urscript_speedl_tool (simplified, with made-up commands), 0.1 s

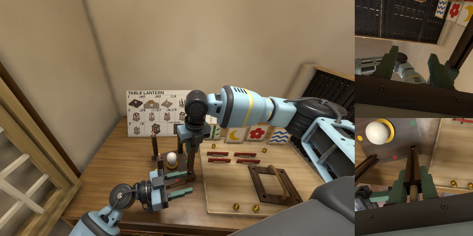R 58 406 360, 0 100 0, 95 0 30, 21. L 31 446 251, 97 0 23, -23 0 97, 52. Base. Camera 1455, 0 57 82, 100 0 0

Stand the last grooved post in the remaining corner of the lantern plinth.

right: speedl(in_tool([0.007, -0.002, 0.024, 0.00, 0.00, -0.05]), a=5)
right: rq_move(255)
left: speedl(in_tool([0.000, 0.000, 0.000, 0.00, 0.00, 0.00]), a=5)
left: rq_move(135)
set_base([0.000, 0.000, 0.00])
